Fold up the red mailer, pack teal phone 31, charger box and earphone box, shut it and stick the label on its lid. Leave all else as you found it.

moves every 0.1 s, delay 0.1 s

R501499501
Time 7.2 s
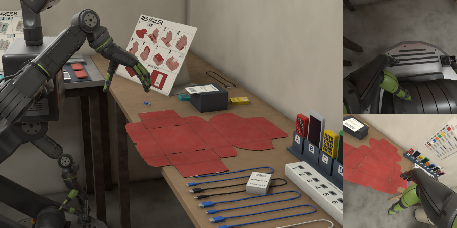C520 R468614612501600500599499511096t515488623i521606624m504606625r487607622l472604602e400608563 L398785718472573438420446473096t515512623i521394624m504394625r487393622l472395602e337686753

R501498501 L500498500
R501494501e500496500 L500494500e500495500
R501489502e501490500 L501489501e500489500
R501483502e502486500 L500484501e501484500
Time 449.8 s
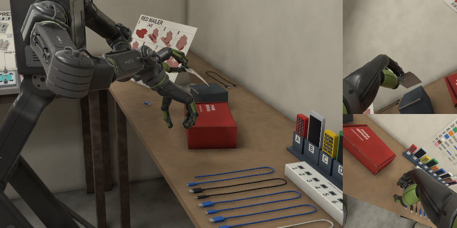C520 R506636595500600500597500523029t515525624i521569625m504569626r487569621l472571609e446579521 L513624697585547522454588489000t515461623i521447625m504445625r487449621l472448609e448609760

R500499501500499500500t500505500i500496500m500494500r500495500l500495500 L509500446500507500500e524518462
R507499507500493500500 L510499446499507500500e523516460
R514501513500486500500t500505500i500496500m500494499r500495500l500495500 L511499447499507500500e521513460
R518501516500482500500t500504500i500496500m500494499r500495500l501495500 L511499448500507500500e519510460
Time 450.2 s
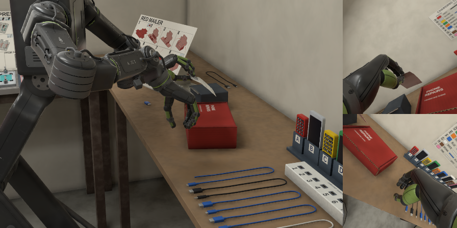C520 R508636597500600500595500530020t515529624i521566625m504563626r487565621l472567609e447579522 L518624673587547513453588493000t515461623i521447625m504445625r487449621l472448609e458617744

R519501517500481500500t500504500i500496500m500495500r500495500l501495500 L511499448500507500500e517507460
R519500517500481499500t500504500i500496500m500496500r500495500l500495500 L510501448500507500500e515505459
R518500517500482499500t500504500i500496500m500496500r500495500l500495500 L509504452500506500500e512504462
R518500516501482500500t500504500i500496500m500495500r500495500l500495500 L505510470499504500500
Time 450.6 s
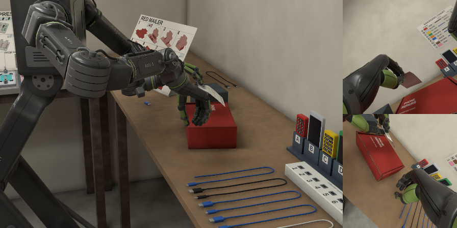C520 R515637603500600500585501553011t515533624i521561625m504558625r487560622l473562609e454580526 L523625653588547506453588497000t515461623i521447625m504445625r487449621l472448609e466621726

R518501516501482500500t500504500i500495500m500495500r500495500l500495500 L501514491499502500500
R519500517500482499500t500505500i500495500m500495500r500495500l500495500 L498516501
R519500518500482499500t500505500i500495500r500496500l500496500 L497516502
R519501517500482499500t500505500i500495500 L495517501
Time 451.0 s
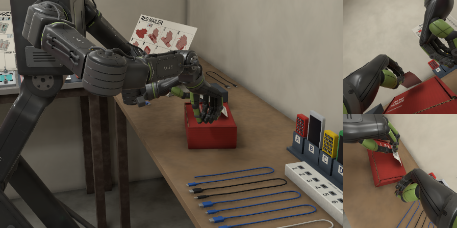C520 R525638611500600500565500576000t515539624i521555625m504552625r487553622l472554609e463580532 L524631645588547503453588498000t515461623i521447625m504445625r487449621l472448609e466623720

R519501516500481499500t500505498i500497499m500498499 L493516500
R518501516500481500500t502518493i499490496m500495498e522502522 L492515500
R518500516500482500500t502523490i499488495m500494497 L492515501
R519500516500482499500t501513495i500492497m500497498 L491515501e496503498
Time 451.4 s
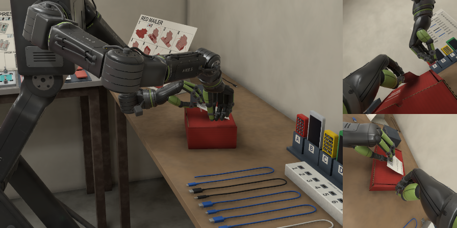C520 R533639617499600500542500591000t515544623i521553625m504549625r487551622l472553609e472582540 L522639645588547502453588498000t515461623i521447625m504445625r487449621l472448609e463626719

R517500516500483499500t500502499i500497499m500499500 L492513501
R510500510500489499500t500499500i500498499m501500500 L495508501
R503500504
hold
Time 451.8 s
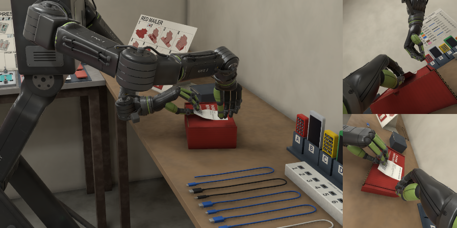C520 R540640622500600500523500597000t515543624i521553625m504550625r487551622l472553609e479584550 L520644645588547502453588498000t515461623i521447625m504445625r487449621l472448609e461627718

Rt500502499
R498499500500500500500m499500500
R499499501
L500499502
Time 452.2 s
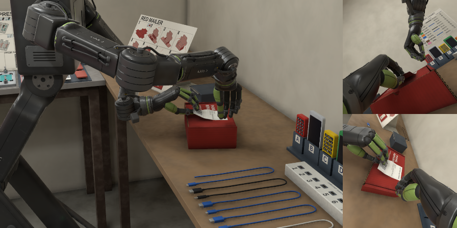C520 R539640622500600500523500597000t515542624i521553625m504550625r487551622l472553609e479584550 L519644645588547502453588498000t515461623i521447625m504445625r487449621l472448609e461627718

hold
hold
Rt500503500i500497500
hold
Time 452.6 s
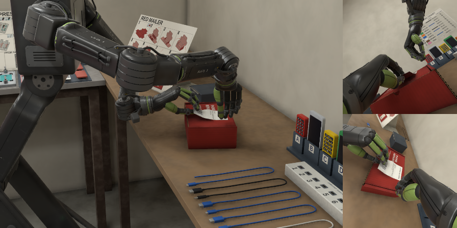C520 R539640622500600500523500597000t515542623i521553625m504550625r487551622l472553609e479584550 L520644645588547502453588498000t515461623i521447625m504445625r487449621l472448609e461627718

Ri499497499
R499499509
R499500524
R499501536t501504499i500497499 L499499502
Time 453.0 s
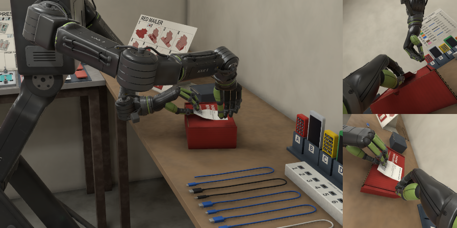C520 R539640625500600500523500597000t515543624i521553626m504550625r487551622l472553609e480584551 L520644645588547502453588498000t515461623i521447625m504445625r487449621l472448609e461627718

R499502539
R499505537e513501525
R498510534
R498512525
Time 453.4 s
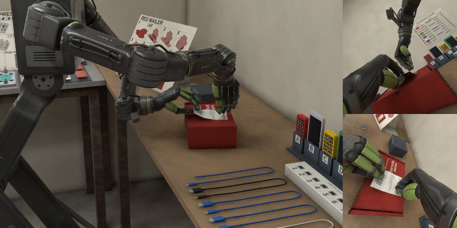C520 R540642641500600500523500597000t515543624i521553626m504550625r487551622l472553609e485585561 L520644645588547502453588498000t515461623i521447625m504445625r487449621l472448609e461627719

R498511512
R499508503
R499507500
R498507499
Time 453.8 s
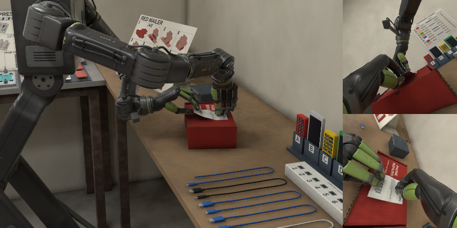C520 R539646646500600500523500597000t515543624i521553626m504550625r487551622l472553609e487587566 L520644645588547502453588498000t515461623i521447625m504445625r487449621l472448609e461627719

Rt502518492i499489496m501495498
Rt505532482i498481491m501491495 L501498500
Rt506539475i498477488m501489494 L503496500t500499500
Rt506536477m501490494 L502495500t500502500i500498500m500498500r500498500l500498500
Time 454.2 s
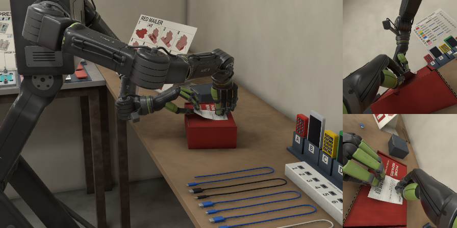C520 R540646646501600501524499597000t514547623i522551625m504549625r487551622l472553609e487588566 L520643645588547502453588498000t515461623i521447625m504445625r487449621l472448609e461627719

L498495501t500504500i500496500m500496500r500496500l500496500
R498506498t507532480i498479489 L493495501t500502500i500498500m500498500r500498500l500498500
Rt506530482i498480490m501491495 L488495500t500503500i500497500m500497500r500497500l500497500
Ri498481490 L484494499t499504500i500494500m500495500r500491500l500490500
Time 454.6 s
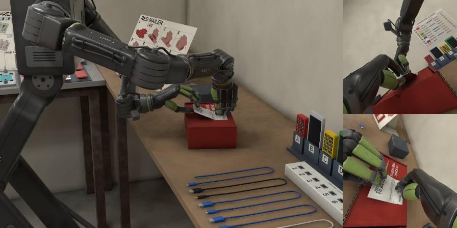C520 R539646646500600501523499597000t514548622i521551625m504549624r487551622l472553609e487588566 L519642646588547503453588498008t515466624i521444625m504442625r487446621l472446609e461627719

L481493499t500505500i500493501r500490500
Rt505528483i498482491m500492496 L481493499t500505500i500494501m500495501r500491500l499491500
Rt504523486i499485493m499494496 L481493499t501503499m500497500l500495500e498501499
Rt503515491i499490496m499496498 L481491510t501500500i500498500e498498510
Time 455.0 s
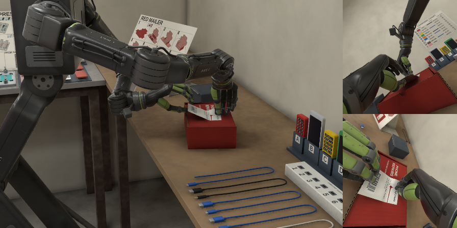C520 R539646646500600501523499597000t514548622i521551625m504549625r487551622l472553609e487588566 L513640645588547502453588498021t514472624i521437625m504436625r487436621l472435609e459628720

Rt502507495i502494498m500499500 L484487531e489498531
Rt502500499i504498500m500501501 L484485547t500498500e480496547
Rt500495500i501500500m500502501 L483482552
Ri500502501 L483481551t500499500
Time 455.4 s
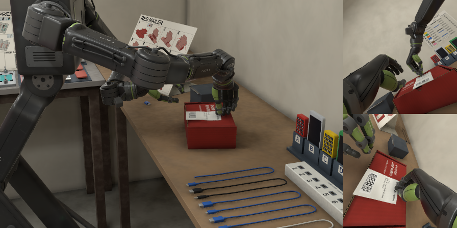C520 R540646646501600501524499597000t514546621i522551625m503549625r487551622l472553609e487588566 L506635656588548502452588499022t515472624i521436625m504435625r487435621l472433609e455627731

Rt500498500 L483482549e484478548
L487486538e488480537
L494493518
Rm500501501
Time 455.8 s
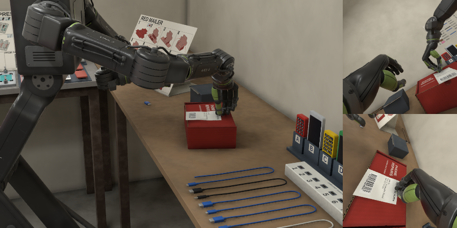C520 R540646646501600501524499597000t513543621i522550625m503550625r487551622l472553609e487588566 L499628676588548502452588498021t515471624i521435625m504435625r487435621l472433609e448619751

L500499499
hold
R498506498
R501506499i501502501
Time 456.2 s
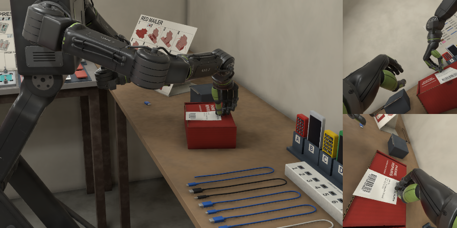C520 R540646646501600501524499597000t513543621i522550625m503550625r487551622l472553609e487588566 L499627677588547502453588498021t515471624i521435625m504435625r487435621l472433609e447618752

R504505499
R506505498m500501501
R508504498
R508504498
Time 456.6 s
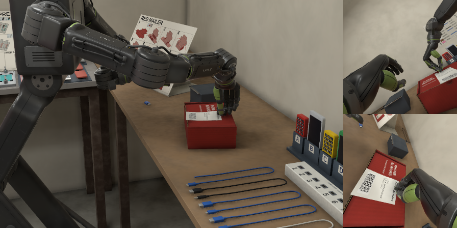C520 R542646646500600501523499597000t513542622i522549625m503549625r487551622l472553609e487588568 L499627677588547502453588498021t515471624i521435625m504435625r487435621l472433609e447618752

R506504498t500501500
hold
hold
hold
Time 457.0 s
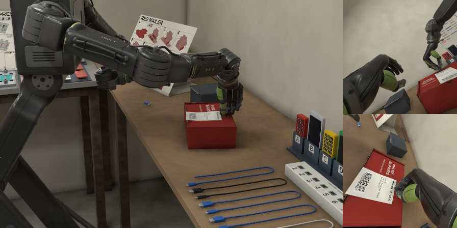C520 R544646646500600501523499597000t513542622i523550626m503548625r487551622l472553609e488588570 L499627677588547502453588498021t515471624i521435625m504435625r487435621l472433609e447618752

R500496498
R499489496
R493488486500499500500t500501500i499500500
R485492475500497500500i499499499e490495473
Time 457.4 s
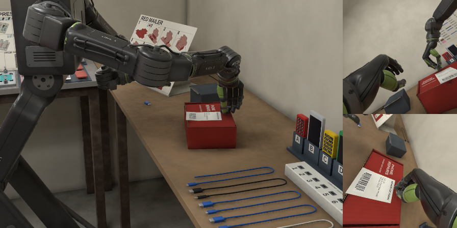C520 R544644645500600500523500597000t514543622i523552626m503550626r487551622l472553609e488587569 L500628677588547502453588498021t515471624i521435625m504435625r487435621l472433609e447618752

R481495469500497500500t501515494i498491496m501495498e487496469
R481495468500497500500t501510496i499494497m501497498e486496470
R482496468500497500500t500499500i499500500m500499499
R482496469500497500500i500501500
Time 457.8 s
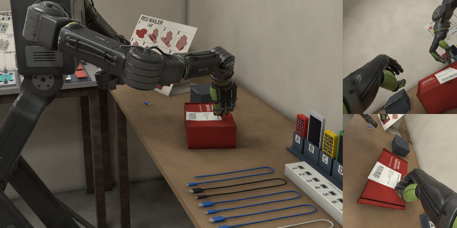C520 R537642634500600500520500598000t513546621i522551625m503550626r487551622l472553609e483585556 L499627677588547502453588498021t515471624i521435625m504435625r487435621l472433609e447618752

R482496470500497500500
R483496472500497501500i500499500
R489497483m501499500
hold
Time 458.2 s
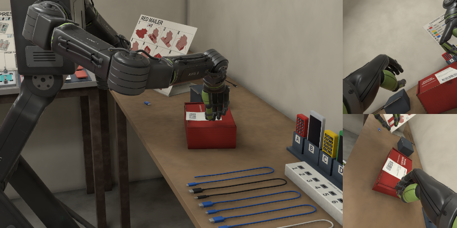C520 R530641620500600500515500599000t514543621i522553626m503550625r487551622l472553609e475585545 L499627677588547502453588498021t515471624i521435625m504435625r487435621l472433609e447618752

Rt499501500i500498499
hold
R499499500m500499499
hold
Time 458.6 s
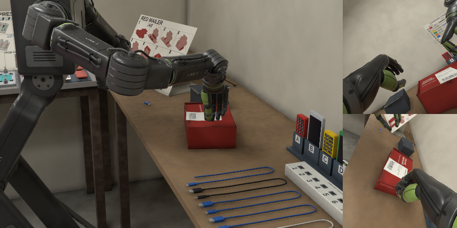C520 R529641619500600500515500599000t513543622i522552626m504550626r487551622l472553609e474585544 L499628677588547502453588498021t515471624i521435625m504435625r487435621l472433609e447618752

Rt502502500i500502501m500500499
Rt522511496i503528504m499516506r499506502l500501500
Rt540524485i506561495m497551507r496531506l495510502
Rt542536471i504576478m500577494r495563498l488536498
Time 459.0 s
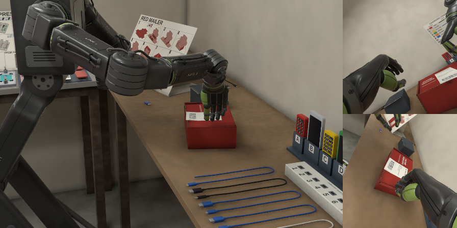C520 R529641619500600500515500599000t519546622i523560628m503554627r487552622l472553609e474584544 L499627677588547502453588498021t515471624i521435625m504435625r487435621l472433609e447618752

Rt524542462i501559470m502576476r497574482l487557485
Rt501538464i499531478m503549474r499558472l493552479
Rt495524477m501521485r500531478l499529483
Rt495511490i500505495m500510491r500512489l501514488
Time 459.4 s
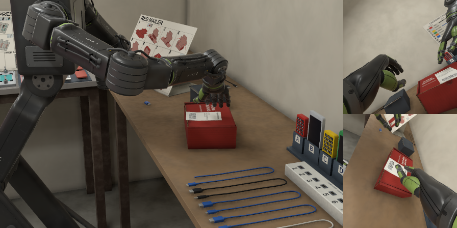C520 R529641619500600500515500599030t559597579i526639602m504646610r482636606l459613595e474584544 L499628677588547502453588498021t515471624i521435625m504435625r487435621l472433609e447618752

Rt496504498i500503496m500506493r500505495l501507493
R498503501t498501500m500504495
R496511502t500501500i500500499l500502497
R494517503t501500501i500499500l500502498
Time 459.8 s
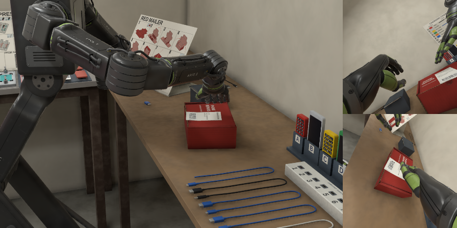C520 R529642619500600500515500599027t554604574i526640601m504653602r482645598l460623586e474585544 L499627677588547502453588498021t515471624i521435625m504435625r487435621l472433609e447618752

R494518503i501503496
R495515503t500500501l500501499
R497511502l500501498
R499507501i500504495
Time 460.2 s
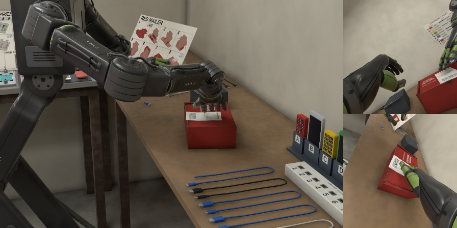C520 R527650621500600500515500599027t556604574i527640601m504653602r482645598l460623585e474588545 L499628677588547502453588498021t515471624i521435625m504435625r487435621l472433609e447618752

R499505500t499500500e501499501
R500504500t501500500l500501499
R502501499t501500500
R503499500l499502498
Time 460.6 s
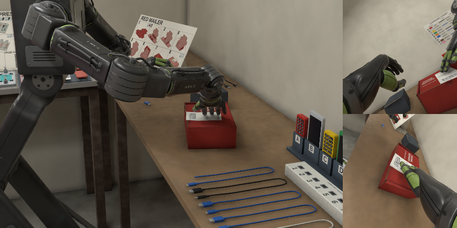C520 R527652621500600500515500599028t556604574i526641601m504653602r482645598l461622586e474589545 L499627677588547502453588498021t515471624i521435625m504435625r487435621l472433609e447618752

R504498500t499500500i500499500l499502498
R504498501t501500500i501503496
R504499501t499500500
R504499501l500499500
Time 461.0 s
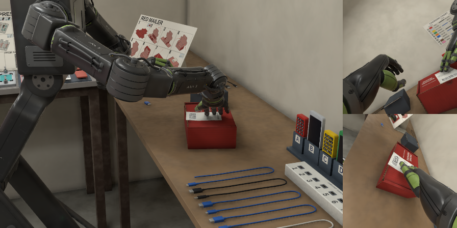C520 R530652621500600500515500599027t556604574i526639602m504653602r482645598l460624584e475589546 L499628677588547502453588498021t515471624i521435625m504435625r487435621l472433609e447618752

R504499500t499500500l500499501
R503498500i500499500
R501498500i500503496
hold
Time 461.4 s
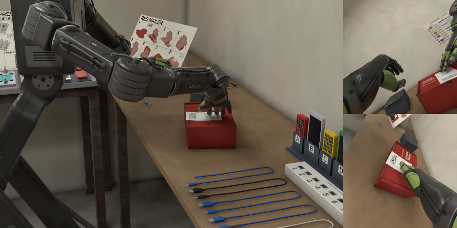C520 R531652621500600500515500599028t555604574i527640601m504653602r482645598l460623585e476589548 L499628677588547502453588498021t515471624i521435625m504435625r487435621l472433609e447618752

hold
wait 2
R499500499i500499500
Ri500503496
hold
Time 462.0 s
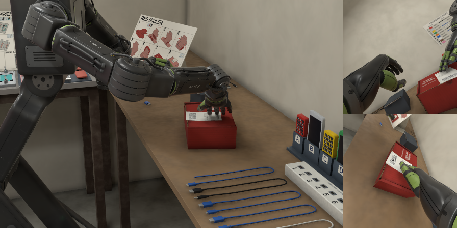C520 R531652621500600500515500599028t555604574i526641600m504653602r482645598l460623585e476589548 L499628677588547502453588498021t515471624i521435625m504435625r487435621l472433609e447618752

hold
R499500500
R499502500i500499500
R499503500i501503497
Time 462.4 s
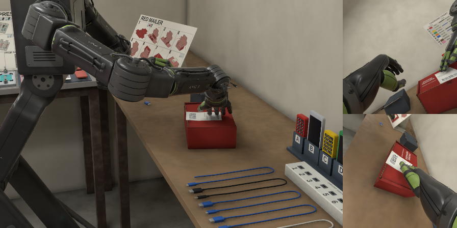C520 R531652620500600500515500599028t555604574i526641600m504653602r482645598l460623585e476589548 L499628677588547502453588498021t515471624i521435625m504435625r487435621l472433609e447618752

R500503500
R501502500
R503501501i500500499
R504500501i500500499
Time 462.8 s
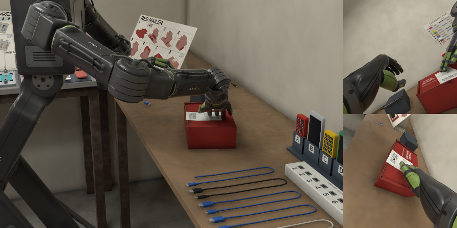C520 R532653620500600501515499599030t555604574i527642599m505654601r482645598l460623585e475590548 L499627677588547502453588498021t515471624i521435625m504435625r487435621l472433609e447618752

R504500501i499500500
R504500500499500500500i500502497m499498503
R504499500
R504499500i500503496m498497503
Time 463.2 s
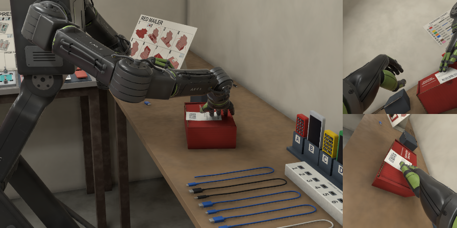C520 R534653621500600501514499599029t555604574i527641600m505655600r482645598l460623585e476591549 L499628677588547502453588498021t515471624i521435625m504435625r487435621l472433609e447618752

R504500500m498498503
Ri500504495m497497503
Ri500504495
hold
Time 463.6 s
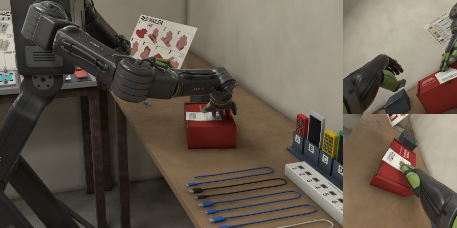C520 R535653621500600501514499599029t555604574i527641600m506655601r482645598l460623585e477591550 L499627677588547502453588498021t515471624i521435625m504435625r487435621l472433609e447618752

Rm497497504
R499499498 L499501497t500502500i500498500m500499500r500499500l500498500
R498493492 L500507484
R497488486m498498502 L501514470t500503500i500497500m500497500r500497500l500497500
